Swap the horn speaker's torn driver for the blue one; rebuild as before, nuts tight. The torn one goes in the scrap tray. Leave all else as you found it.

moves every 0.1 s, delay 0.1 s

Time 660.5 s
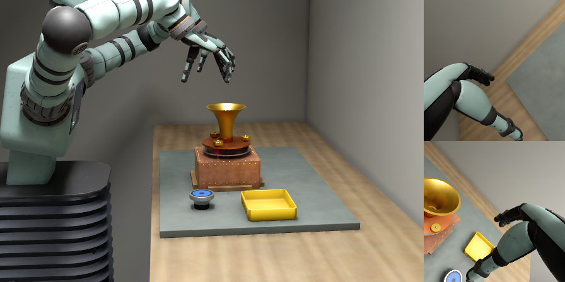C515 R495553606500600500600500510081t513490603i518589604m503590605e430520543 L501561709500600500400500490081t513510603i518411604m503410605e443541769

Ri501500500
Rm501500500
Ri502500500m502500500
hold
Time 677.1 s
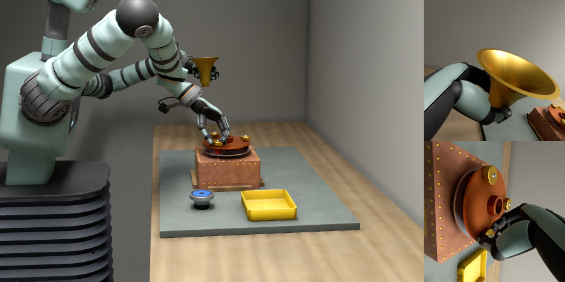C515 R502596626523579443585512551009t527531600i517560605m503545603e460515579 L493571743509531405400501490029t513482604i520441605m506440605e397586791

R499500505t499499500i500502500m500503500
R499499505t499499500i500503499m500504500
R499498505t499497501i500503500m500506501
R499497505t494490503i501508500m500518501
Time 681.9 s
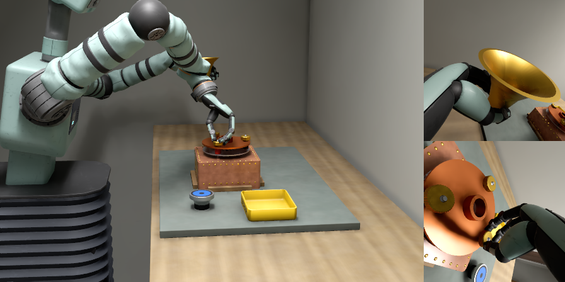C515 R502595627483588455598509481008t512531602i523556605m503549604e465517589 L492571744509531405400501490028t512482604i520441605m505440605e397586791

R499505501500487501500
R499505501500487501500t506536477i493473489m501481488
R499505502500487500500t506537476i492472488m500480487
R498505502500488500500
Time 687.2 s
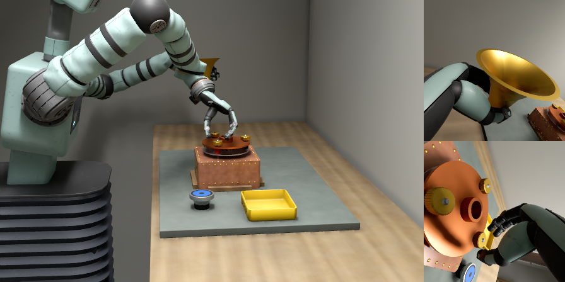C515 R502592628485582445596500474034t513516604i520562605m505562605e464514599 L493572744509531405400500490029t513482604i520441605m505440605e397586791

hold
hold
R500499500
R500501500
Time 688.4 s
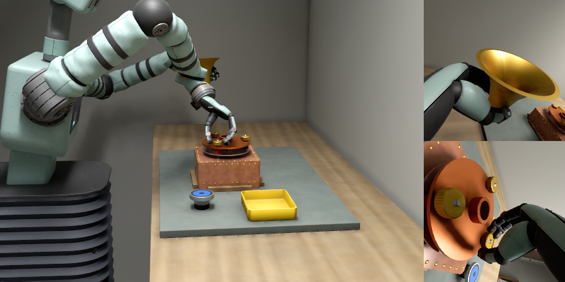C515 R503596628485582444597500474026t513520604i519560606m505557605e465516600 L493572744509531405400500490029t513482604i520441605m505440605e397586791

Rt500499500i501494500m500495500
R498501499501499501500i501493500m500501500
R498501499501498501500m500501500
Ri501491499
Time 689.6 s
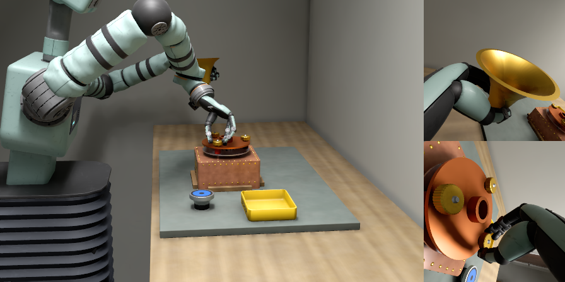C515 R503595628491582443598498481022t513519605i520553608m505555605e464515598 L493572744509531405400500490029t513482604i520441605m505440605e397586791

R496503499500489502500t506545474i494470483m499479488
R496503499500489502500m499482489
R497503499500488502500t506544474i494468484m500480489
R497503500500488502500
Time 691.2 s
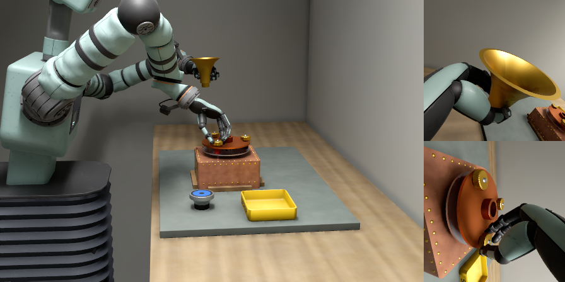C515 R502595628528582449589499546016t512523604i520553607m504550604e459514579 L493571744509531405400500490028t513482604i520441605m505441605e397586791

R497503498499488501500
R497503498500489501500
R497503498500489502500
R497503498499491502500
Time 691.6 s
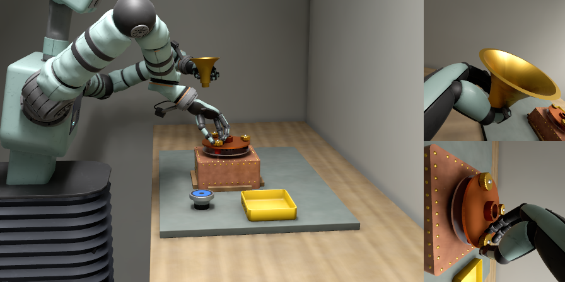C515 R502595628536582455580498560016t512523604i520553607m504550604e457515573 L493571744509531405400500490028t513482604i520441605m505441605e397586791

hold
L499498499
hold
hold
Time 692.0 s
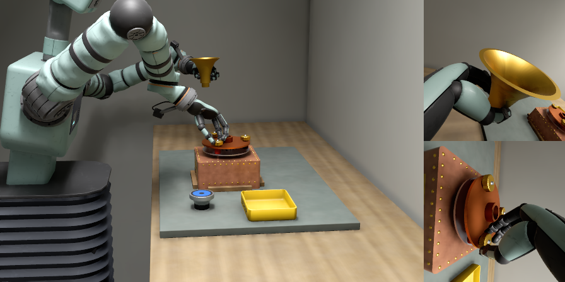C515 R502595628538581457576498565016t512523604i520553607m504550604e457515572 L493571744509531405400500490028t513482604i520441605m505441605e397586791

Rt502525491i497483494m501490495
Rt500499500i500499500m500499500
Ri500501500m500501500
Rt500499500i500501500m500502500
R498502498t500499499i500502499m500503500
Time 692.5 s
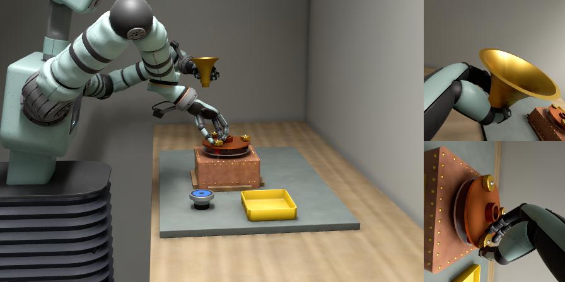C515 R502595628538581456576499565020t512520605i519554607m504551604e457515572 L493571744509531405400500490028t513482604i520441605m505441605e397586791

Rt500498499i500503499m500503500
R499502498500499501500t501494500i500511498m500510501
Ri500512498m501515501
Rt500498500i501511498m501516501
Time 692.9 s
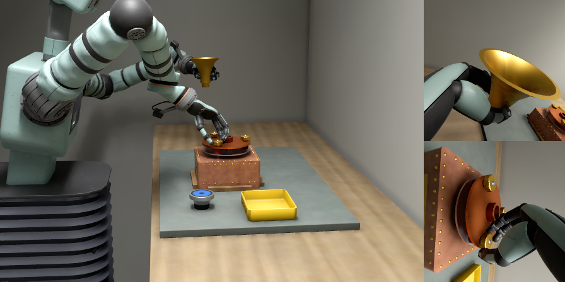C515 R502596628538582456576500565028t512517604i519558605m504557604e457516572 L493571744509531405400500490028t513482604i520441605m505441605e397586791

Ri502510499m502505500
Rt500501500m501497500
Ri502509500
Ri503509501
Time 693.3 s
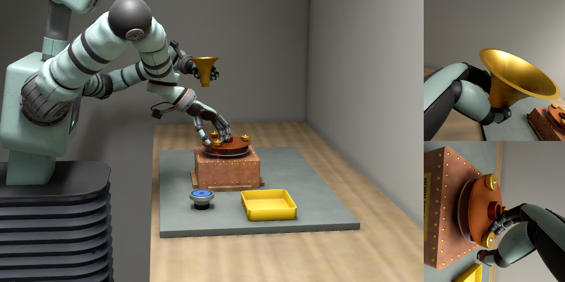C515 R502596627538582457576500565034t513516604i519560604m505564605e457516571 L493571743509531405400501490028t513482604i520441605m505441605e397586791

Ri503510501
R500499501
Ri503511501
R501499501505500505500i503510501
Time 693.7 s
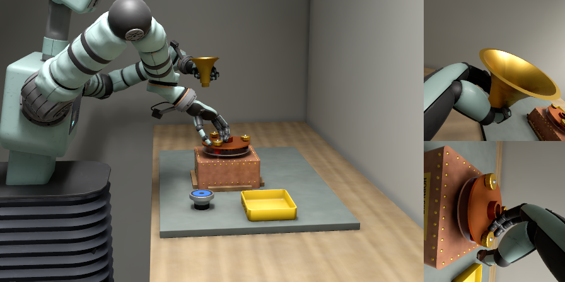C515 R502596627538582457576500565033t513516604i520561604m505562605e457516571 L493571743509531405400501490028t513482604i520441605m505441605e397586791

R502500500515500513500i503511501
R503500498522500519500i503511501
R504500497524500521500i503512502
R504500497522500518500
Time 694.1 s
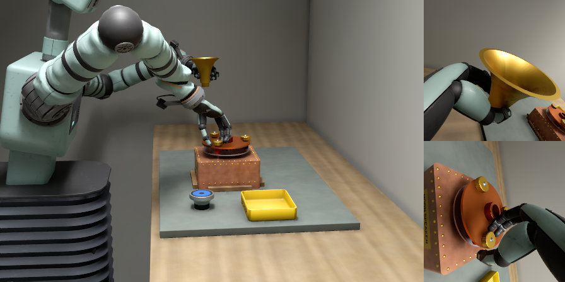C515 R502596627514597482576501565034t513516604i520563605m505562605e452522557 L493571744509531405400501490028t513482604i520441605m505441605e397586791

R503500498517500514500
R501500499511512509500i502506500
R499500500505534503500i501504500
R499499501501550500500i500502500
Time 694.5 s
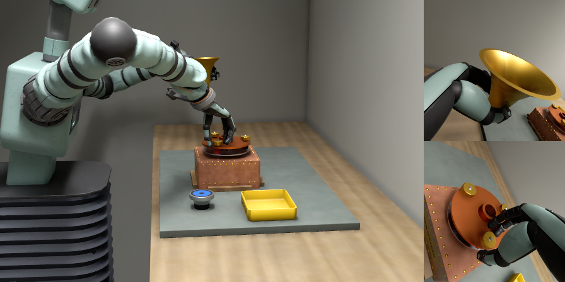C515 R502597627499600499589501546037t513516604i522569606m505562605e451525554 L493571744509531405400500490028t513482604i520441605m505441605e397586791

R500499502500555499500i499499500
R500499501500555499500i499496500
R499499499500555499500i498494499
R499499499500556500500i498494499
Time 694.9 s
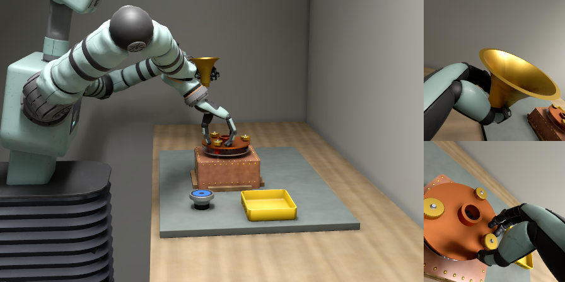C515 R503597627500600500594500465036t513516604i521566606m505562605e460519571 L493572744509531405400500490028t513482604i520441605m505441605e397586791

R499498499500556500500i498495499
R499498500499555500500
R499499500499555500500i500499500
R499499499500555500500
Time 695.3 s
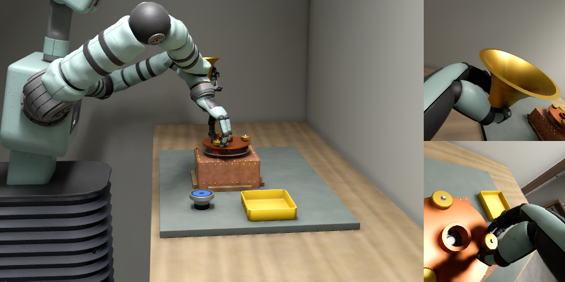C515 R503597627500600500535500406034t513516604i519562605m505562605e466520589 L493571744509531405400500490028t513482604i520441605m505441605e397586791

R499499499500554500500
R498499499500554500500
R499499499500553500500
R499499498500553500500 Lt502486497m500506498
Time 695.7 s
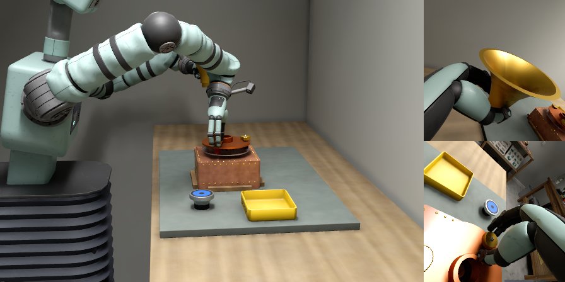C515 R503596628500600500454500411033t512517604i520562605m505562605e471526595 L493571744509531405400500490028t513482604i520441605m505441605e397586791

R499499498500554500500
R499499498500554500500
R499500498500553500500
R499500497500553500500
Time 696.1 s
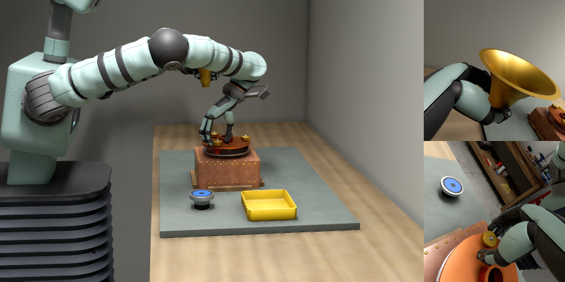C515 R503597628500600500403500474033t513516604i520562605m505562605e474536587 L493571744509531405400500490028t513482604i520441605m505441605e397586791

R499499497500554500500
R498499498500554500500
R498499499501554499500e486514457
R499499499501555499500
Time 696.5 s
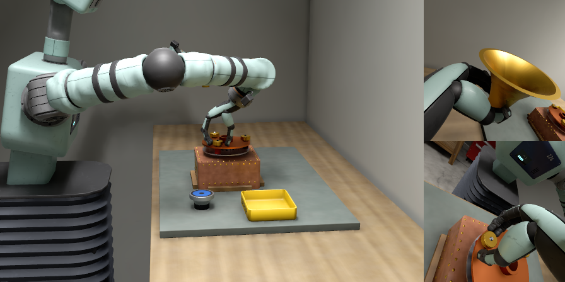C515 R503597627500600499416500554033t513516604i520562605m505562605e471544569 L493571744509531405400500490028t513482604i520441605m505441605e397586791

R498499499501555499500
R498499499501554499500
R498498499501554499500
R498498499500553499500
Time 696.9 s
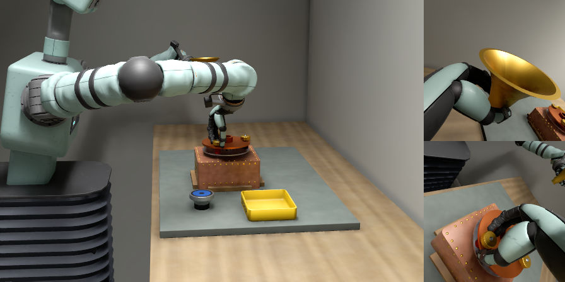C515 R503597627499600499484501599033t513516604i520562605m505562605e460545552 L493571744509531405400500490028t513482604i520441605m505441605e397586791

R499499500500553499500e478483485
R500499501501542499500t500504500i500496500m499498501
R501499502502520499500m499502501
R500499502501504500500t500504500i500496500
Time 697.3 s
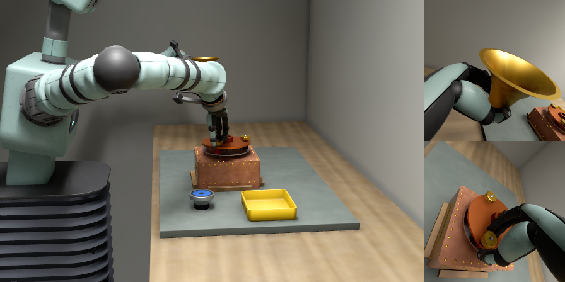C515 R503596627500600500541500591027t513519604i520559605m505558605e452539547 L493571744509531405400500490028t513482604i520441605m505441605e397586791

R498499500500499500500t500504500i500496500
R498499499499488500500t500504500i500496500
R498499499499467500500t500504500
R499499500500451500500t500504499m500498500
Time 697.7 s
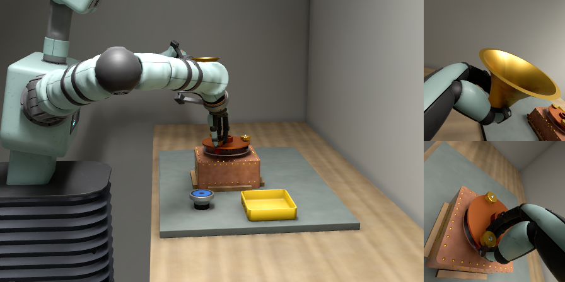C515 R503596627500600499519501598022t513523604i520558606m505557604e455541548 L493571744509531405400501490028t513482604i520441605m505441605e397586791

R499500501500444500500t501511497i499493498m500495499
R499500501500442500500t502517494i498489497m500492497
R498499500500442500500
R498499500500442500500t501517494i499488497m500492497
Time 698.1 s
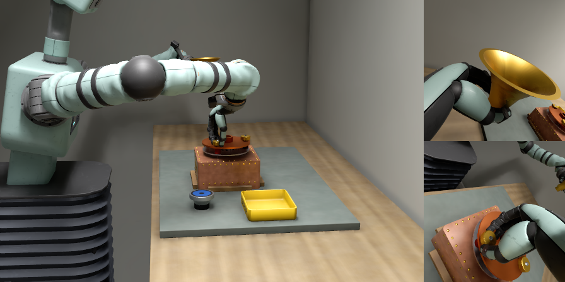C515 R503597627500600500438500578019t513525604i519557605m505555604e467545561 L493572744509531405400500490028t513482604i520441605m505441605e397586791

R498498500499442500500
R498498499499443500500
R498498499499443500500
R498498499500443499500e506477545
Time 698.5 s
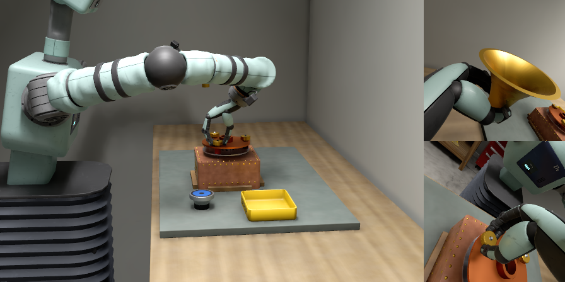C515 R503597628500600500400500502018t512525604i521556605m505555604e474540581 L493572744509531405400500490028t513482604i520441605m505441605e397586791

R499498499500443499500
R499498498500443499500
R499498498500443500500
R499498498499443500500
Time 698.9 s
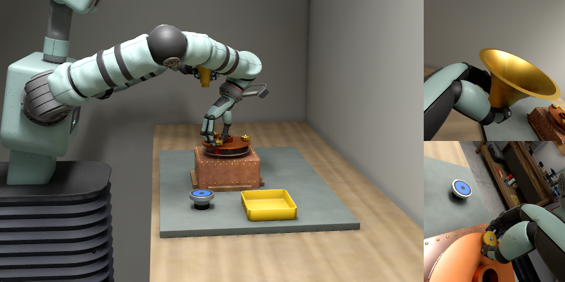C515 R502596628500600500434500425018t511525604i521556606m505555604e472529594 L493571744509531405400500490028t513482604i520441605m505441605e397586791

R500498498500443500500
R500498498500443500500t505517494
R500498498501443500500
R500498499501443500500
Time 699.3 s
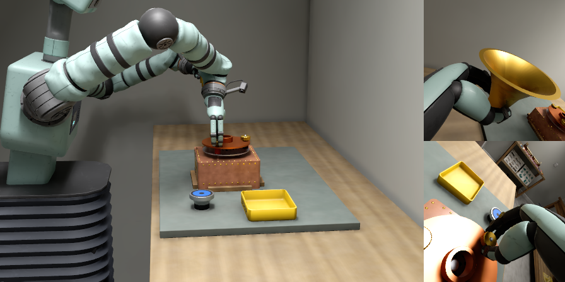C515 R502596627500600499515499401018t511524604i520555605m505555604e467521592 L493571744509531405400501490028t513482604i520441605m505441605e397586791

R500498499501442500500
R501498499501443500500
R500498500501443500500
R500498500501443500500t504520494i498492498m500494498
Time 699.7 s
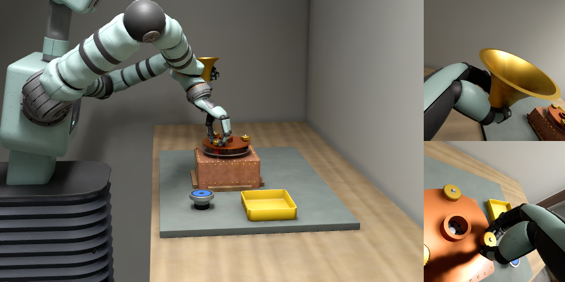C515 R502596627500600499585499448019t512523604i520555605m505554604e461518577 L493571744509531405400501490028t513482604i520441605m505441605e397586791

R500498500502442500500
R499498501502442501500
R499499500501443501500
R500498500502454500500t503517494m500495498
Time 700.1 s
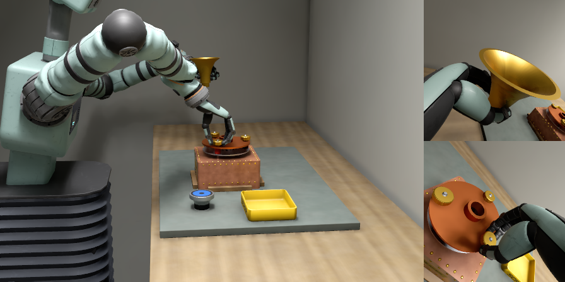C515 R502596627499600498595501532018t514524604i519556606m505554604e453524556 L493571744509531405400500490028t513482604i520441605m505441605e397586791

R499498501502477499500t502516495
R499498501t501515495i500492497m500496498
R499498501501499500500
Rt501516495
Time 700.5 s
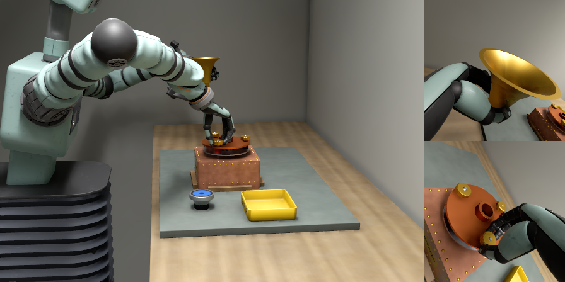C515 R503596627500600500586500551019t514523604i520556605m505554604e451526552 L493571744509531405400500490028t513482604i520441605m505441605e397586791

Rt501519494i499491498m500495498
Rt501511497i499495499m500497499
R498498501500500500500t500501500i500499500m500499500
R498498502500511501500t500499500i500501500m500501500 Lm499505499
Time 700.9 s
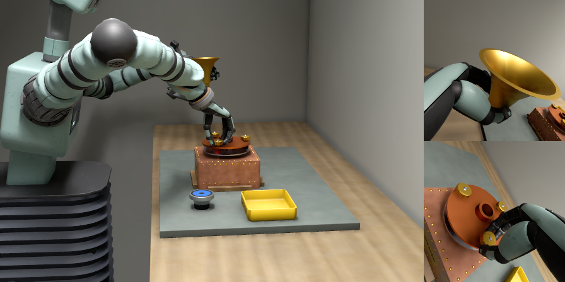C515 R503596627501600499586500551020t514523604i520556606m505554604e451526552 L493571744509531405400500490028t513482604i520441605m505441605e397586791

R498499501500534501500t500498500i500502500m500501500
R498499501500552500500t501498500i500502500m500502500e520484536
R499498502501558499500t501498500i500503500m500502500
R499498501500558499500t501497500i500503500m500504500
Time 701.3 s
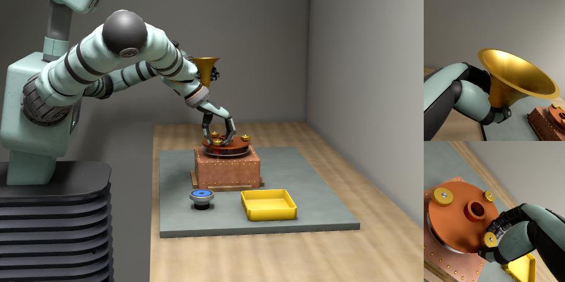C515 R502596627499600500599501488025t514520604i520558606m505557605e457521565 L493571744509531405400500490029t513482604i520441606m505440605e397586791

R499498500500558499500m500502500
R499499499500558499500t500498500m500502500
R499499499500559500500t499499500
R498498499500559500500m500502500
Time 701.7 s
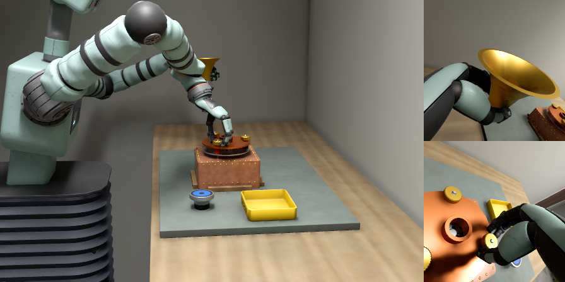C515 R503596627500600501554501416029t514518604i520561606m505559605e465519585 L493572744509531405400500490029t513482604i520441606m505440605e397586791

R498499500499558500500
R499499500499556500500m500501501
R499499499500556500500
R499499498500556499500
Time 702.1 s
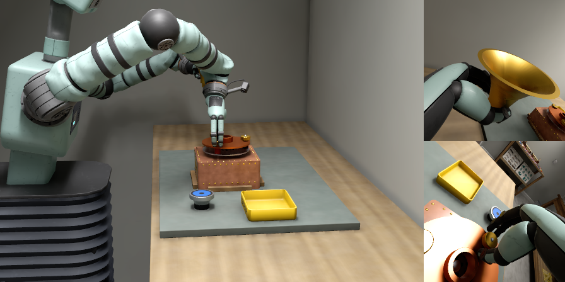C515 R503596628500600500469500405030t513518604i520561606m505561605e470525595 L493572744509531405400500490029t513482604i520441606m505440605e397586791

R499499498500556499500
R499499498500556500500
R499499498501556500500
R498499498501556500500
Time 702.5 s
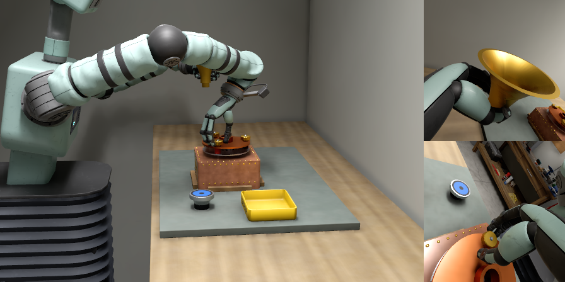C515 R503596628500600500407500463030t513518604i520561606m505561606e474534589 L493571744509531405400500490029t513482604i520441606m505440605e397586791

R498499498500556500500
R499500498500557500500
R499499498501557499500 Lt501487497i500508498
R498499498501557499500
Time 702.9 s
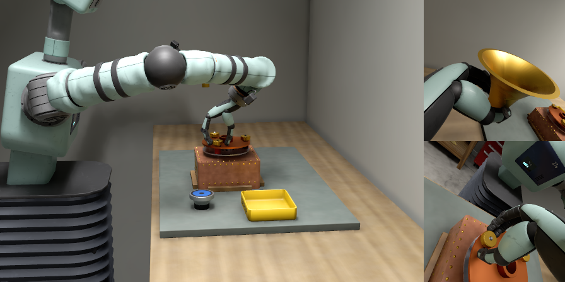C515 R503596627500600499412501547030t513518604i520561606m505561606e471544571 L493571744509531405400500490029t513482604i520441606m505440605e397586791

R498499498501557500500
R498498499501556499500e474500461
R498498500501557499500
R498498500501556499500
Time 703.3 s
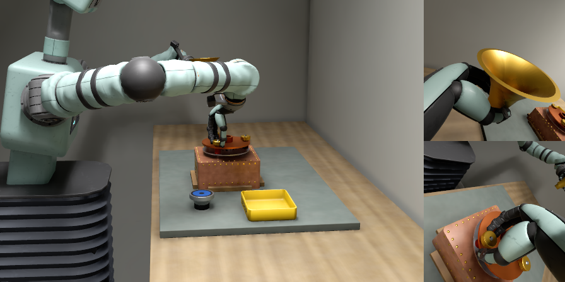C515 R503596627499600499479501598030t513518604i520561606m505561606e460544553 L493571744509531405400500490028t512482604i520441605m505440605e397586791

R498499500501555499500
R499498501501545499500t499504500i500495500m500497500
R500498502501523499500t499505500i500494500m499500500
R500499501
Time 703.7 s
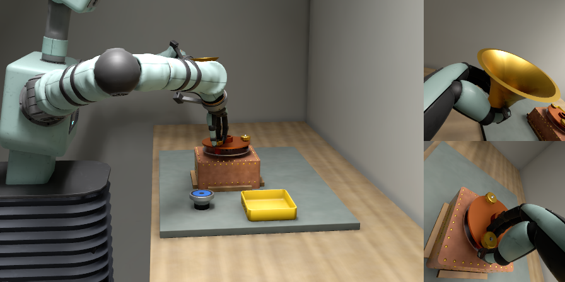C515 R502596627500600500540500592024t513520604i520557606m505558605e453540547 L493571744509531405400500490028t512482604i520441605m505440605e397586791

Rt500502500i500499500m500499500
R498499499500490500500t501506499i499497499m500497499
R498499499500469500500t501514496i499493498m500493498
R499499499500452500500t501511497m500495498
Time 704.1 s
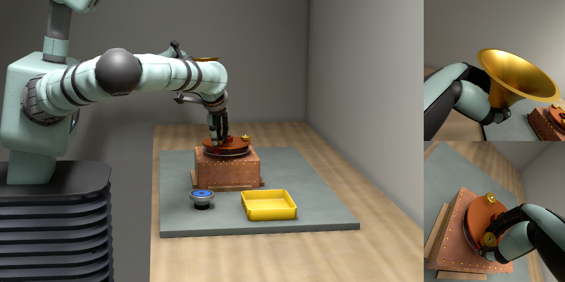C515 R502596627500600499520501598020t513523604i520556605m505555605e455542548 L493571744509531405400501490028t512482604i520441605m505440605e397586791

R500499500500445501500t500510497m500495499
R500499500500443500500t500511496i499492497m500494498
R499498500500443499500t500514496i498491497
R499498500500442500500t500515495i498490497m500493497
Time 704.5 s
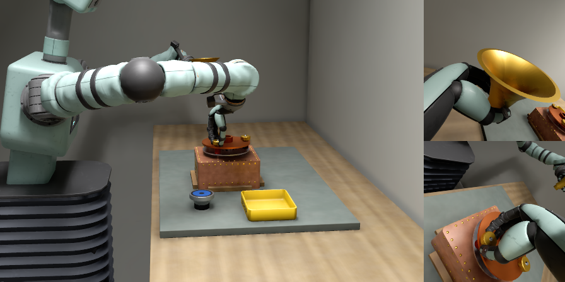C515 R503596627500600500440500580019t513524604i520555605m505555605e466546560 L493571744509531405400500490028t512482604i520441605m505440605e397586791

R499498500499442500500t500516495
R499498500499443499500
R499498500499443499500
R499498500499443499500 Lt503487497m500506498
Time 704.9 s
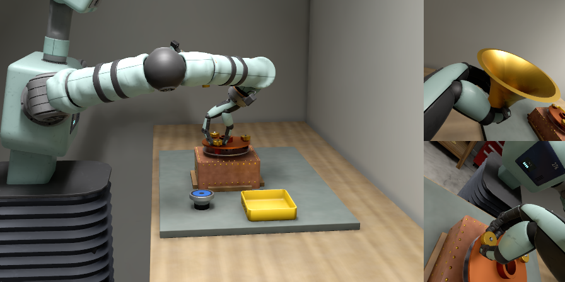C515 R503596627500600501400500505018t513524604i520555605m505555604e474541580 L493571744509531405400500490028t512482604i520441605m505440605e397586791

R499498500499443499500
R499498499499442499500
R499498499499442499500
R499498499499442498500
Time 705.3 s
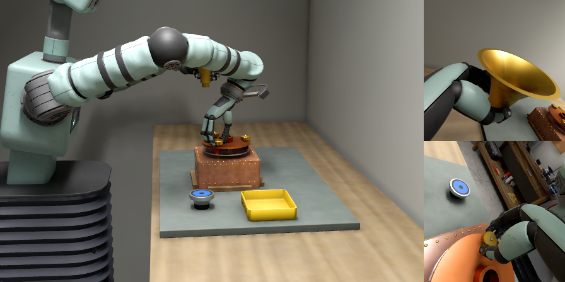C515 R502596628499600501432500427018t514524604i520556605m505555604e473530593 L493571744509531405400500490028t513482604i520441605m505440605e397586791

R499498499499442498500
R500498499499442499500
R500497499499442499500
R500497499500442499500
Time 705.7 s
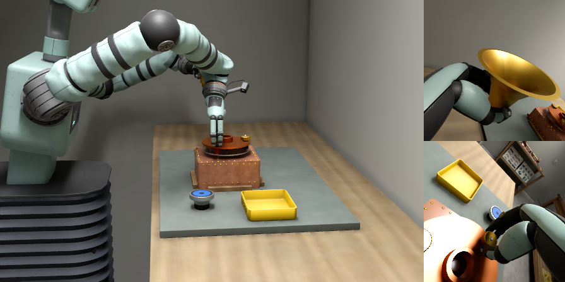C515 R502596627499600500512500401018t513525604i520556605m505555604e468521592 L493571744509531405400500490028t513482604i520441605m505440605e397586791

R500498499500442499500
R500498499500443500500
R499498499501443500500
R499498499501443500500
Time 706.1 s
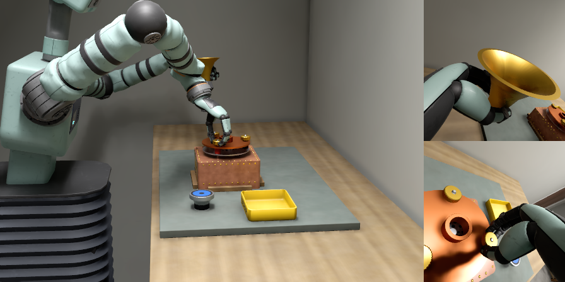C515 R502596627500600500585500447018t511524604i520555605m505556604e462518576 L493571744509531405400501490028t513482604i520441605m505440605e397586791

R500498499500444500500
R499498499500444500500
R499498499501444501500
R500498499501452500500
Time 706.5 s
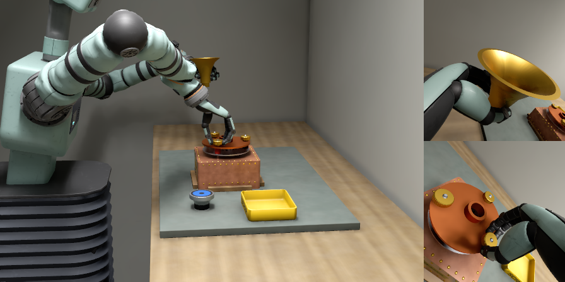C515 R502596627500600499598501520018t511524604i520554605m505555604e455522561 L493571744509531405400500490028t513482604i520441605m505440605e397586791

R500497499501475499500
hold
R500498500501500500500
hold
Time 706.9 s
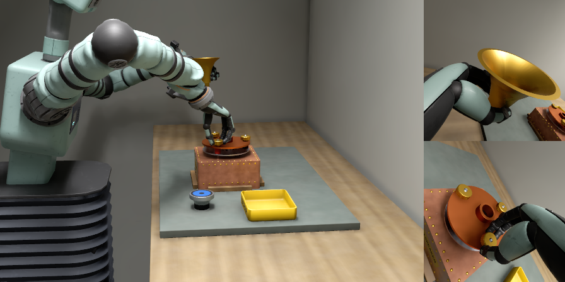C515 R502596627501600500586500551019t512523604i520554605m505554604e451527552 L493571744509531405400500490028t513482604i520441605m505440605e397586791

hold
R499498499500500501500t501511497i499495498m500496498
R499498500500503501500t500502500i500499500m500499500
R499498500500524501500t500499500i500501500m500501500
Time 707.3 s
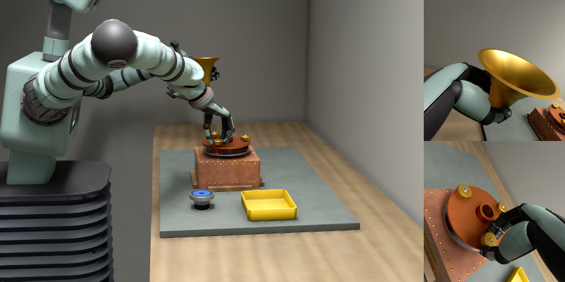C515 R502596627500600500587500549020t512523604i520555605m505555604e451527552 L493571744509531405400500490028t513482604i520441605m505440605e397586791

R499498500500547500500t500499500i500501500m500502500e516484530
R499498500500556499500t500498500i500502500m500502500
R499498500499558499500t500498500i500502500m500502500
R500498500499558500500t501497500i500503500m500503500
